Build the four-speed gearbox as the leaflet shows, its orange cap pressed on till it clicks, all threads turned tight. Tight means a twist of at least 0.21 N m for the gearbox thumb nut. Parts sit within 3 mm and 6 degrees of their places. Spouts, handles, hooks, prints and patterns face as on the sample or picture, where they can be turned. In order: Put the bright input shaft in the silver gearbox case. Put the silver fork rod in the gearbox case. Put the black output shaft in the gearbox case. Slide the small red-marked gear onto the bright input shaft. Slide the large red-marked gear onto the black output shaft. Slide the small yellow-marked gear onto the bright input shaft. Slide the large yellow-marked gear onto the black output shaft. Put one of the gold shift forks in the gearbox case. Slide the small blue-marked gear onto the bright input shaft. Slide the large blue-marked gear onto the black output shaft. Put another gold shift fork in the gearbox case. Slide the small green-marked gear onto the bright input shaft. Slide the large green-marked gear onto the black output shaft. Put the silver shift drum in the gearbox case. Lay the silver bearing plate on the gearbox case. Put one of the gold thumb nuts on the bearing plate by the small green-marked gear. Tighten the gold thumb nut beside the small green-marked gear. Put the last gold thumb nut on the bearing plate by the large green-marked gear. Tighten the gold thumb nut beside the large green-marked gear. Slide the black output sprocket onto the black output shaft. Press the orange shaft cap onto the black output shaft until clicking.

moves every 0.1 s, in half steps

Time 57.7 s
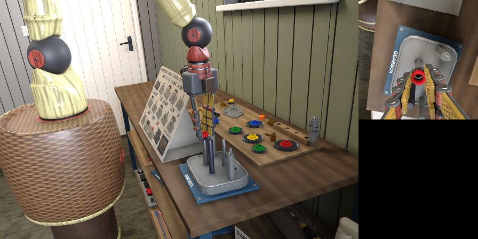C521 R510585443499600500585500553021e446434462

R496508500
R498504500
hold
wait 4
R496496500
hold
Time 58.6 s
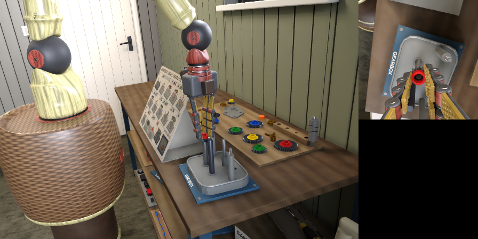C521 R510586443499600500585500553021e447435461

hold
hold
R498514502
R498534502
R496548500
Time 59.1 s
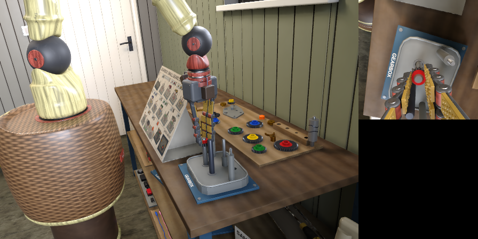C521 R510591444499600500585501553021e449437461

R498550500
R496550500
R496546502
R496536502
R496524500
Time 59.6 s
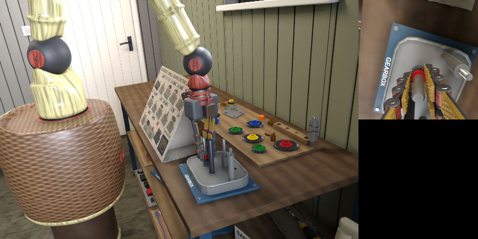C521 R510604444500600500585500553021e457444459

R496518500
R496516500
hold
R496500502
hold
hold
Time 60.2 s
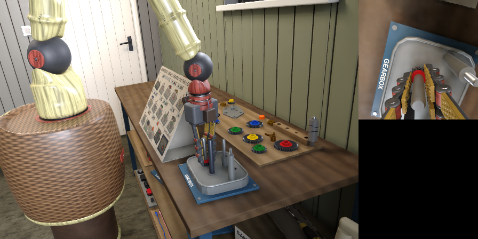C521 R510607444500600500585500553021e459446458

R498496500500500500500
hold
hold
hold
R498496500500500500510
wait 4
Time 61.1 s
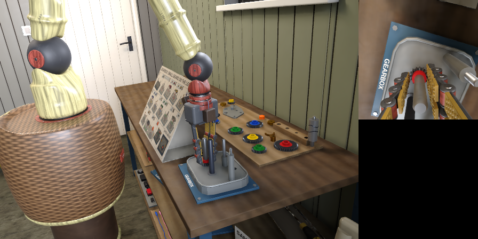C521 R510607444500600500585500553031e459446458

hold
R498492500
R498476502
R496454502
R496432502500500502500
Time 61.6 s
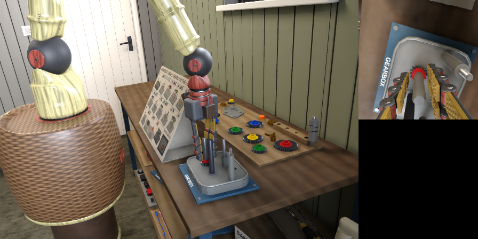C521 R510602444500600500585500553031e456443459

R496418500
R498412500
R506416504
R527424511500500500500
R553442519
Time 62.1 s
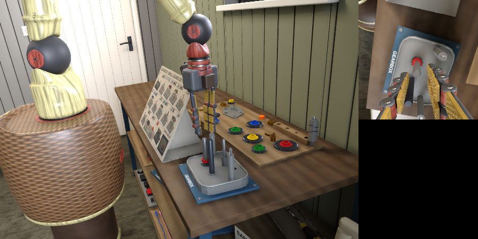C521 R512580445500600500585500553031e445432463

R575480528
R588512534
R594526535
R592526536500500498509
R590524536
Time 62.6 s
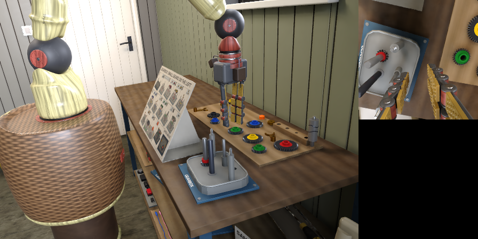C521 R536582453499600499585501553031e460441466

R590522536
R590524536
R592526534
R592526534
R592524534
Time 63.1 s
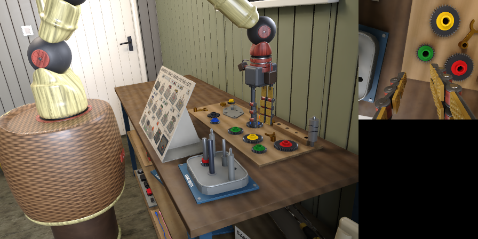C521 R561590463499600499585502553040e478456470

R590524536
R586530532
R573542526502502496500
R553552519
R526548509
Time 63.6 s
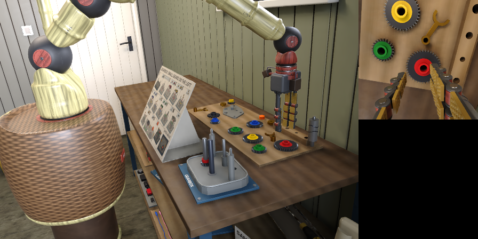C521 R582600471499600500585501552040e492475473

R508532502
R498512498500500498500
hold
hold
hold
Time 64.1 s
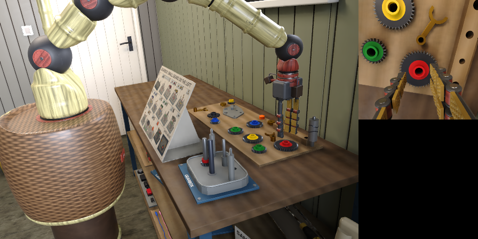C521 R583605472500600500585500552040e494478474

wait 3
R498496498
hold
R498498498
hold
hold
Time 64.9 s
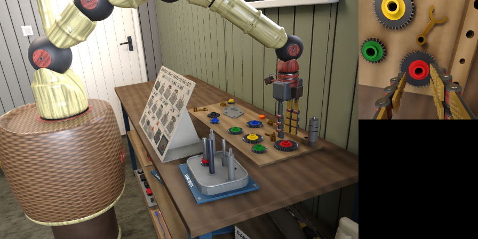C521 R583605471500600500585500552040e494478474

R498506498
R498518498
R500524498
R500522500
R500520500
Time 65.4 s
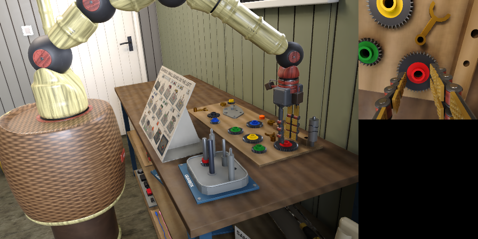C521 R584611471500600500585500552040e495482474

R496520500
R498512498
hold
hold
R496496498500500500472
hold
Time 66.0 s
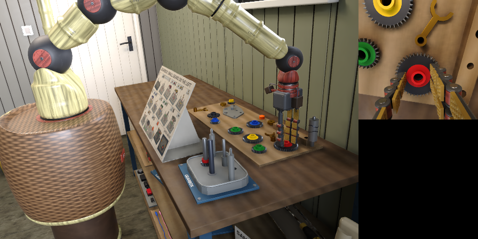C521 R584614471500600500585500552040e496484474

hold
R498496500
hold
hold
hold
